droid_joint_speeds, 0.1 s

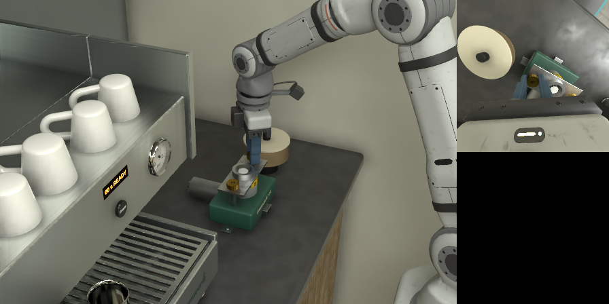R joints 24 21 105 0 54 123, 515 -204 101, 0 0 -100, -55 84 0, 23. Torso joints 502. Base. Camera 121 906 864, 32 -78 -54, -93 -37 0

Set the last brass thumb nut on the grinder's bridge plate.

[0.00, 0.00, 0.00, 0.01, 0.00, 2.24, 0.87, 0.000, 0.000, 0.000, 0.00]
